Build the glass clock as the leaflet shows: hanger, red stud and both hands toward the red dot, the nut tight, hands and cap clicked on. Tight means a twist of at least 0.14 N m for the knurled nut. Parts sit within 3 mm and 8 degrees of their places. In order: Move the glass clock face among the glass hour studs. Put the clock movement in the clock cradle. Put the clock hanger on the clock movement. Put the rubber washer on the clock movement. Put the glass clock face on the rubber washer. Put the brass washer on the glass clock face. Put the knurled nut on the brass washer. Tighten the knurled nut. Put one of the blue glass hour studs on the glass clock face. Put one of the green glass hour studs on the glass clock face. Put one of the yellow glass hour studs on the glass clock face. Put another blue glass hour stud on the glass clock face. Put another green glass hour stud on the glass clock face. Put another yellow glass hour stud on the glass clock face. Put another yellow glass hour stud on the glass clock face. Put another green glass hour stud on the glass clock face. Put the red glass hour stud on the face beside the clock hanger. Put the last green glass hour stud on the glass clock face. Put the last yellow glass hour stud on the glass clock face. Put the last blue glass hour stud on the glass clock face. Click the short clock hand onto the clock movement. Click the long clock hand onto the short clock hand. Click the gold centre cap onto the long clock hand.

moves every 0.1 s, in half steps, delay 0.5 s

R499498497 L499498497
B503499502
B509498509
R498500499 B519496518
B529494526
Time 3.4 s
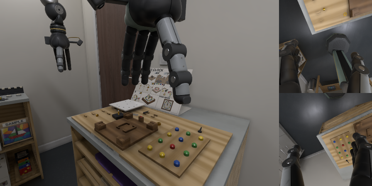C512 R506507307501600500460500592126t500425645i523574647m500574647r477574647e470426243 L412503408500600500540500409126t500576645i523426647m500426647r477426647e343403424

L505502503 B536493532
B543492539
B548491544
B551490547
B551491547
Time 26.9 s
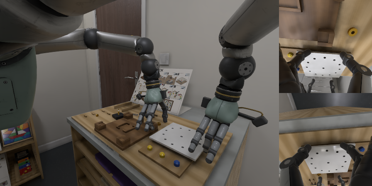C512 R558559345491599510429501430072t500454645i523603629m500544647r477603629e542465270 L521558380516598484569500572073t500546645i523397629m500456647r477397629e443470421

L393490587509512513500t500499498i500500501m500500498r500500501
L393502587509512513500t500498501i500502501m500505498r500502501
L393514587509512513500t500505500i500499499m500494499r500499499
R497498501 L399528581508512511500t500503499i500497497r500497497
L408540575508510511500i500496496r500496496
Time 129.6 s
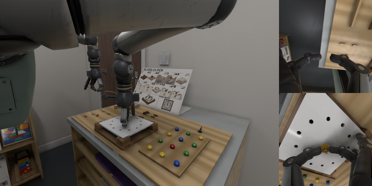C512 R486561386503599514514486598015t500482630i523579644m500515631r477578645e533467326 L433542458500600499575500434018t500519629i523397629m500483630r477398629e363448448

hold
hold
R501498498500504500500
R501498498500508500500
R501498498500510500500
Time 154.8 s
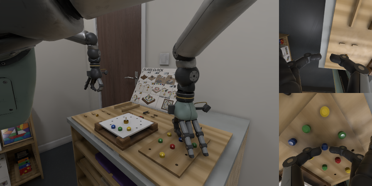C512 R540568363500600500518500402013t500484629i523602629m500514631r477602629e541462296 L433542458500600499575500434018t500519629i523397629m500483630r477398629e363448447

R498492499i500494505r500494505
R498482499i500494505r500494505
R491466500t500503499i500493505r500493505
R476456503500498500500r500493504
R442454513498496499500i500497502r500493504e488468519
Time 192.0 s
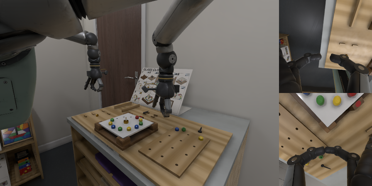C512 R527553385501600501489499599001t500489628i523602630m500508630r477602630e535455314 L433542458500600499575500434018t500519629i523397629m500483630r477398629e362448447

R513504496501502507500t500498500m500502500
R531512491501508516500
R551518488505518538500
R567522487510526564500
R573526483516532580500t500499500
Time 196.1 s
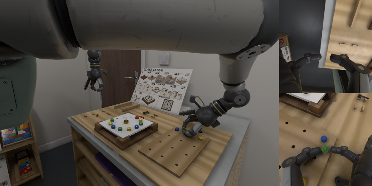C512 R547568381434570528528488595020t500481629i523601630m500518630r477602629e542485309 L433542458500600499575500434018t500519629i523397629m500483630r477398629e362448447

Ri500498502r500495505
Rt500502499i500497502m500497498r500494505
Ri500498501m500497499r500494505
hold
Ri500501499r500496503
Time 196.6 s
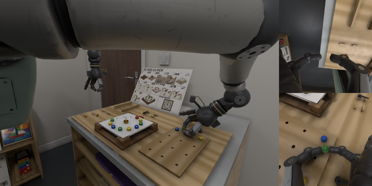C512 R547568381434570528528488595014t500483629i523601631m500514631r477602630e542485309 L433542458500600499575500434018t500519629i523397629m500483630r477398629e362448447

R497496496
R497488492499500493500
R497482487498498481500
R497482480494492459500
R495488479491490437500
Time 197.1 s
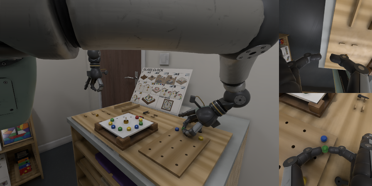C512 R547568381434570528528488595013t500483629i523592637m500514630r477594636e542485309 L433542458500600499575500434018t500519629i523397629m500483630r477398629e362448447

R494488481494490428500
R495490484497488422500
R494494486497488422500e497460480
R494498486499488421500e496466496
R495498484504488421500e495476509
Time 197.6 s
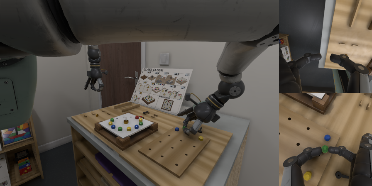C512 R547566378461589522518484597013t500483629i523592638m500514630r477593637e544478297 L433542458500600499575500434018t500519629i523397629m500483630r477398629e362448447

R494500481506488422500
R495500479508490426500
R494502481511490434500
R496504482509492451500
R498506486505496469500
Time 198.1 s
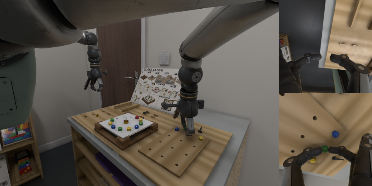C512 R547565374522595521496479598012t500483629i523592638m500513630r477593637e544469291 L433542458500600499575500434018t500519629i523397629m500483630r477398629e363448448

R500504491503498486500
hold
hold
hold
hold
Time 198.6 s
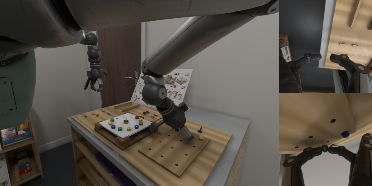C512 R548565369563571531478478595012t500483629i523592638m500513630r477593637e542470302 L433542458500600499575500434018t500519629i523397629m500483630r477398629e363448448

hold
R498500499
R498504499
R499508497e498500508
R499510497e499502506
R498510499
R498510499
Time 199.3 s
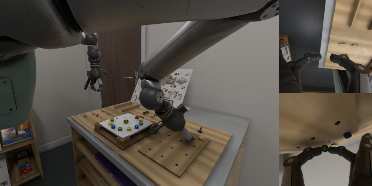C512 R548565369565569532477478595012t500483629i523592638m500513630r477593637e542471303 L433542458500600499575500434018t500519629i523397629m500483630r477398629e363448448

R499498497
hold
hold
hold
hold
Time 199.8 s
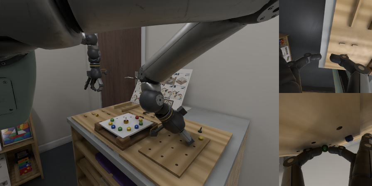C512 R548568369565569532477478595012t500484628i523592638m500513630r477593637e542472305 L433542458500600499575500434018t500519629i523397629m500483630r477398629e363448448

hold
R498498499500500500500i500503498m500498500r500499500
Rt500501500i500501499m500499500
Rt500499500i500501500m500501500r500501500
hold
Rt500498500i500499501
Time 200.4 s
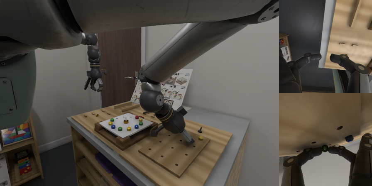C512 R548568369565569532477478595012t500483628i523592638m500513630r477593637e542472304 L433542458500600499575500434018t500519629i523397629m500483630r477398629e363448448

Ri500499501m500501500
Rt500496500m500503500
hold
hold
Rt500498500
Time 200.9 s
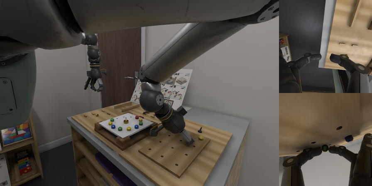C512 R548568369565570532477478595014t500482629i523593637m500514630r477593637e542472304 L433542458500600499575500434018t500519629i523397629m500483630r477398629e363448448

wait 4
Rt500499500
hold
R499500497
hold
R500500496t500499501
hold
R499500497
hold
hold
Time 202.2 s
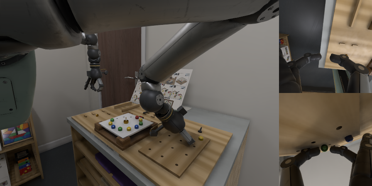C512 R548567369565570531477478595021t500479628i523592638m500517631r477592638e542472304 L433542458500600499575500434018t500519629i523397629m500483630r477398629e363448448

R497498496
Rt500499501
R499496497
R499486497
R498476499i500502498m500501500r500502498
R498480499t500501500i500506495r500504497
Ri500508493m500502500r500505496
Ri500509493m500501500
R501498498i500507495r500504497
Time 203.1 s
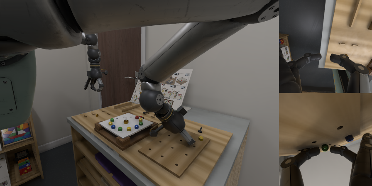C512 R548566369565570531477478595022t500478629i523592638m500517631r477592638e542471304 L433542458500600499575500434018t500519629i523397629m500483630r477398629e363448448

Rr500504497
R499498497499500502500i500505496r500504497
R499498497495500513500r500504496
R499496497491500527500r500504496
R501494498486498549500
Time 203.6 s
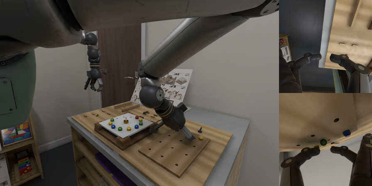C512 R548564369565570532477478595023t500479629i523598633m500519631r477595636e542470303 L433542458500600499575500434018t500519629i523397629m500483630r477398629e363448447

R503496499481494569500r500505495
R504494500477494580500i500502498
R504494500475494584500
R502496501477494580500
R501498503477496576500
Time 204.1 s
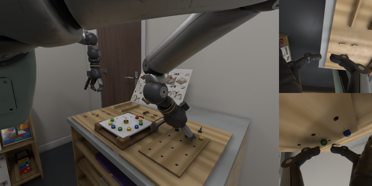C512 R547564369554579527480480596022t500479629i523601630m500519631r477597634e543468293 L433542458500600499575500434018t500519629i523397629m500483630r477398629e363448448

R497502501483498561500e491506589
R497504501488498541500
R496502498493498523500
R496502498497500510500
hold
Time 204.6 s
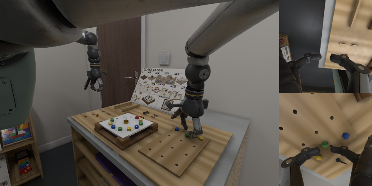C512 R547564369486599508486490598022t500479629i523601631m500519631r477598633e543470295 L433542458500600499575500434018t500519629i523397629m500483630r477398629e363448448

R497500496
hold
hold
R499500497
R499504497501504498500
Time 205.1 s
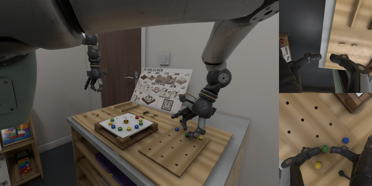C512 R547564369459591500487494599022t500479629i523601631m500519631r477598633e542471306 L433542458500600499575500434018t500519629i523397629m500483630r477398629e362448447

R499508497
R499510497
R499510497
R498510499
R498510499
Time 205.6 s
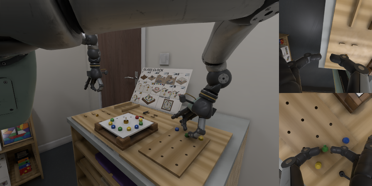C512 R547565369460592501488494599022t500479629i523601631m500519631r477598633e542472305 L433542458500600499575500434018t500519629i523397629m500483630r477398629e362448447

R498508499
R499506497
R499498497
hold
hold
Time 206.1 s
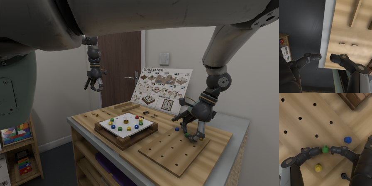C512 R547568369460592501489494599022t500479629i523601631m500519631r477598633e542473305 L433542458500600499575500434018t500519629i523397629m500483630r477398629e362448447

hold
hold
hold
Ri500502498
Rt500504500m500496500
Rt500505500m500495500
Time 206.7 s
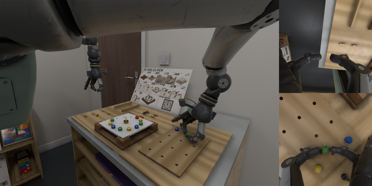C512 R547569369460592501489494599022t500479629i523601631m500519631r477598633e542474305 L433542458500600499575500434018t500519629i523397629m500483630r477398629e362448447

Ri500502498m500495500
Rt500504500m500495500
Rt500499500m500499500
Rt500500499i500501499m500497498r500503497
Ri500499501r500501499
Rt500502499i500498502m500496498r500500499
Ri500498502r500501500
Rm500497499r500501499
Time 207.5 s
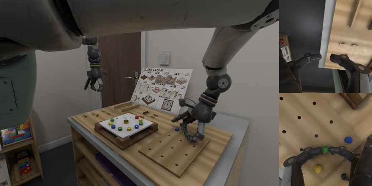C512 R547569369460592501489494599014t500483629i523600632m500514631r477598633e542474305 L433542458500600499575500434018t500519629i523397629m500483630r477398629e362448447

Ri500498501r500501499
R498490499501502498500r500499501
R498478499502506492500r500497502
R497474496501516476500
R496478496499530457500i500504497r500499500
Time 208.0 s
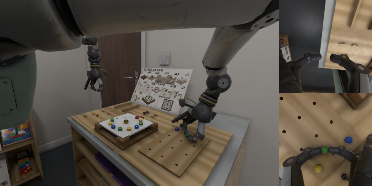C512 R547569369460592501489494599013t500482629i523597634m500513630r477596635e542474305 L433542458500600499575500434018t500519629i523397629m500483630r477398629e362448447

R493486496498538445500r500498501
R491490500496542442500
R492496503491542442500e490474542
R492502507486540444500e476456591
R493508505487534455500e466454606
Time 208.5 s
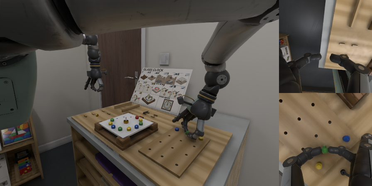C512 R547565369472596505497494600013t500482629i523592638m500513630r477593637e543471296 L433542458500600499575500434018t500519629i523397629m500483630r477398629e362448447

R495512502490522470500e471474584
R497510496495512484500e484496550
Re493502523
hold
R499500497
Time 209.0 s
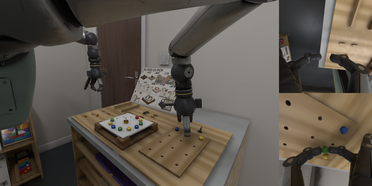C512 R546565369525597498531494595013t500482629i523594636m500513630r477592637e539462308 L433542458500600499575500434018t500519629i523397629m500483630r477398629e363448447

hold
hold
hold
R499502497
R499508497
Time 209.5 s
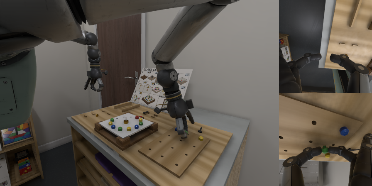C512 R546566369534594492538493592013t500482629i523594636m500513630r477592638e537461314 L433542458500600499575500434018t500519629i523397629m500483630r477398629e363448447

R501510498
R501510498
R499508497
R499508497
R499498497
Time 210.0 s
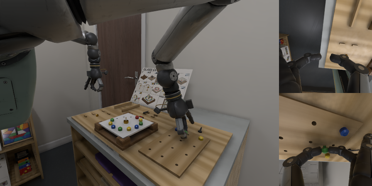C512 R546567369534594492538494592013t500482629i523594636m500513630r477592638e537462314 L433542458500600499575500434018t500519629i523397629m500483630r477398629e362448447

hold
hold
hold
hold
hold
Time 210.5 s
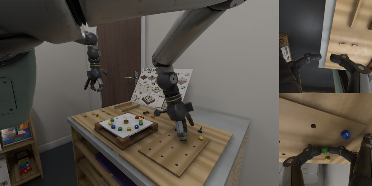C512 R546569369534594492538494592013t500483628i523594636m500513630r477592638e537463315 L432542458500600499575500434018t500519629i523397629m500483630r477398629e362448447

Ri500501499m500499500
Rt500501500
Rt500499500i500501500m500501500
hold
Rt500498500m500501500
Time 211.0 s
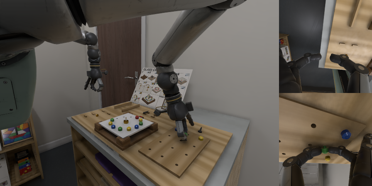C512 R546569369534594492538494592013t500483629i523594636m500513630r477592638e537463314 L433542458500600499575500434018t500519629i523397629m500483630r477398629e363448447

Rt500498500i500501500m500501500
Rt500496500m500503500
Rt500497500
Rt500499500i500504497m500503500r500505496
Rr500508494
